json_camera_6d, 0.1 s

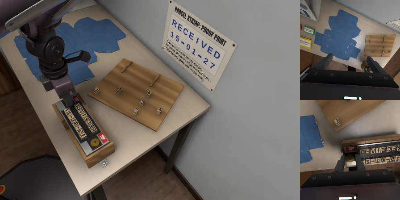R -268 -5 662, -8 60 79, 58 68 -45, 31. L -245 -461 628, -9 61 79, 82 50 -29, 110. Base. Camera 635, 8 -60 -79
{"right": {"position": [-0.268, -0.005, 0.662], "rotation": [0.812, -0.421, 0.405, 0.578, 0.678, -0.454], "gripper": 0.031}, "left": {"position": [-0.245, -0.461, 0.628], "rotation": [0.572, -0.620, 0.538, 0.816, 0.499, -0.292], "gripper": 0.110}, "base": [0.000, 0.000, 0.000]}

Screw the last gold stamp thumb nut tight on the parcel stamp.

{"right": {"position": [-0.268, -0.005, 0.661], "rotation": [0.810, -0.422, 0.407, 0.580, 0.677, -0.454], "gripper": 0.000}, "left": {"position": [-0.245, -0.461, 0.628], "rotation": [0.572, -0.620, 0.538, 0.816, 0.500, -0.291], "gripper": 0.110}, "base": [0.000, 0.000, 0.000]}
